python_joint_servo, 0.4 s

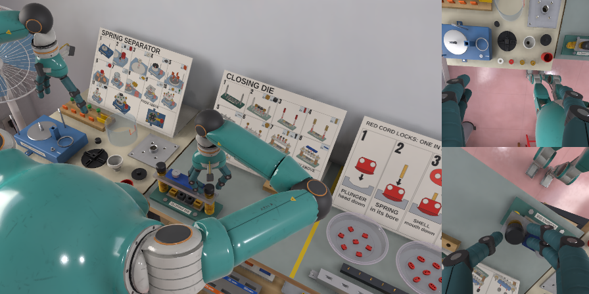R joints 78 48 -59 117 -96 98 137, 384 -100 937, 0 0 -100, -57 82 0, 34, tips 0 -27 146, 12 25 147, -12 24 146. L joints 96 101 -56 126 -61 100 -38, 309 321 1128, 0 0 -100, 0 -100 0, 126, tips 0 75 145, 12 -74 147, -12 -74 147. Torso joints 476. Base. Camera -233 -458 1794, 63 33 -70, 49 -87 3
right.servo_j([1.368, 0.840, -1.038, 2.035, -1.682, 1.713, 2.400])
right.gripper.move(0.034)
right.move_thumb(0.000, -0.027, 0.146)
right.move_index(0.012, 0.025, 0.147)
right.move_middle(-0.012, 0.024, 0.146)
left.servo_j([1.667, 1.770, -0.981, 2.204, -1.057, 1.754, -0.660])
left.gripper.move(0.126)
left.move_thumb(0.000, 0.075, 0.145)
left.move_index(0.012, -0.074, 0.147)
left.move_middle(-0.012, -0.074, 0.147)
torso.move(0.476)
base.move(0.000, 0.000, 0.000)

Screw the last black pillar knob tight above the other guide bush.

right.servo_j([1.391, 0.856, -1.068, 2.040, -1.669, 1.685, 1.441])
right.move_thumb(0.000, -0.026, 0.146)
right.move_index(0.012, 0.026, 0.147)
right.move_middle(-0.012, 0.025, 0.146)
